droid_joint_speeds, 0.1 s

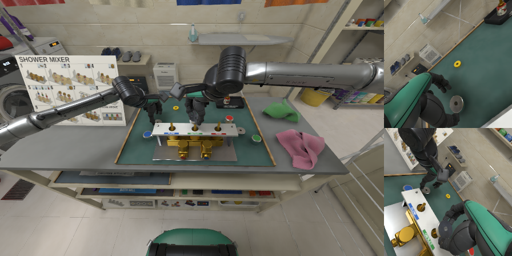R joints 109 39 -95 118 -114 66 -121, 476 -7 152, 0 0 -100, 89 45 0, 33, tips 15 21 124, 24 69 126, 7 69 125, -10 43 56, -22 42 51. L joints 79 51 -76 105 49 -66 52, 578 168 59, 0 0 -100, -99 10 0, 55, tips 15 -12 124, 24 -82 125, 6 -82 125, -10 -40 66, -21 -39 59. Torso joints 221. Base. Head 1 39. Camera 151 1 450, 68 1 -74, 1 -100 0

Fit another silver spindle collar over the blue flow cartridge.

[-0.07, -0.03, -0.07, 0.02, -0.13, -0.01, 0.06, 0.82, 0.000, 0.000, 0.000, 0.000, 0.000, 0.000, 0.000, 0.000, 0.000, 0.000, 0.000, 0.000, 0.000, 0.000, 0.000, -0.14, -0.03, -0.05, -0.07, -0.14, 0.14, 0.04, 0.44, 0.000, -0.015, 0.000, 0.000, 0.016, 0.000, 0.001, 0.020, 0.000, 0.000, 0.000, 0.000, 0.000, 0.000, 0.000, 0.000, 0.000, 0.000, 0.00, 0.00, 0.00]
